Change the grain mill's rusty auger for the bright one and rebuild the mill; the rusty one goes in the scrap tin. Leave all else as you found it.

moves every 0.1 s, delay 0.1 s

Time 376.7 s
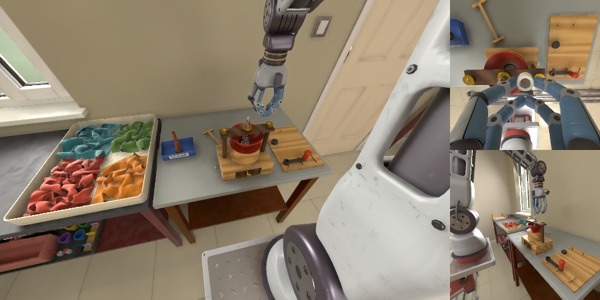C547 R529571362500600500598500521022t519482646i518520646m482506645r482495645e539468278

R476498486
R484502490
R491503495
R496502498
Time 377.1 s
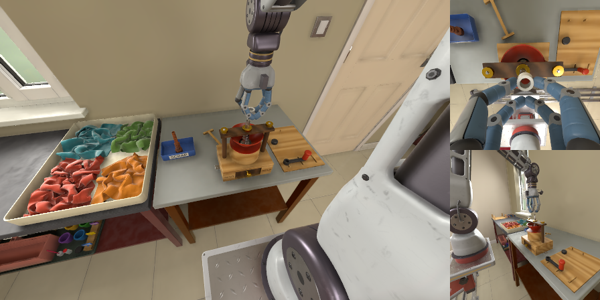C547 R522570358500600500598500521022t519482646i518520646m482506645r482495645e538468275

hold
R500501500
hold
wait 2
R500502500
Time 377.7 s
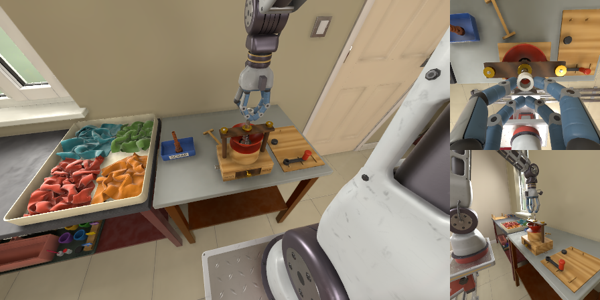C547 R521571358500600500598500521022t519482646i518520646m482506645r482495645e538468275

R499505500
R499510499
R499513499
R500513500
